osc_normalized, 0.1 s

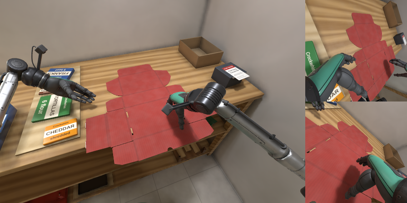R 450 -68 912, 1 2 -100, 93 36 2, 96, tips 15 -12 123, 21 106 124, 4 106 126, -13 107 122, -28 104 102. L 490 296 956, -41 -85 -34, -74 9 67, 96, tips 15 12 123, 21 -106 124, 4 -106 126, -13 -107 122, -28 -104 102. Base. Head 3 43. Camera 117 4 1344, 68 3 -73, 5 -100 0

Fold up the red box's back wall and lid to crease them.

[-0.029, 0.020, -0.045, 0.008, 0.000, 0.000, -1.00, 0.000, 0.000, 0.000, 0.000, 0.000, 0.000, 0.000, 0.000, 0.000, 0.000, 0.000, 0.000, 0.000, 0.000, 0.000, 0.031, 0.014, 0.005, -0.133, 0.074, 0.044, -1.00, 0.000, 0.000, 0.000, 0.000, 0.000, 0.000, 0.000, 0.000, 0.000, 0.000, 0.000, 0.000, 0.000, 0.000, 0.000, 0.000, 0.000, 0.000, 0.000, 0.000]
